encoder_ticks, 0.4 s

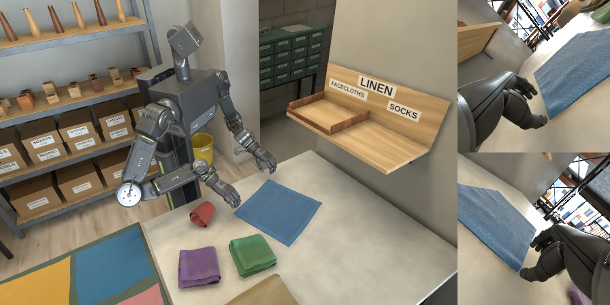R joints -6 52 -45 139 -24 -72 73, 368 -186 62, 32 -2 -95, 95 -6 32, 43, tips 12 12 105, 18 67 105, 3 67 105, -10 68 102, -23 70 92. L joints -2 24 -42 128 -19 -67 42, 411 62 61, 31 -5 -95, -94 16 -31, 41, tips 12 -13 104, 18 -66 105, 3 -66 105, -11 -67 102, -23 -68 92. Torso joints 715. Base. Camera 827 -860 907, -45 67 -58, 86 51 -8
1979,2640,1535,3631,1777,1230,2880,43,12,12,105,18,67,105,3,67,105,-10,68,102,-23,70,92,2029,2317,1566,3508,1832,1283,2529,41,12,-13,104,18,-66,105,3,-66,105,-11,-67,102,-23,-68,92,715,0,0,2048

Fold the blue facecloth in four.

1986,2640,1538,3643,1795,1212,2867,44,12,11,105,18,67,105,3,68,105,-10,68,102,-23,69,92,2035,2315,1567,3518,1841,1267,2521,43,12,-11,104,18,-67,105,3,-68,105,-11,-68,102,-23,-70,91,715,0,0,2048
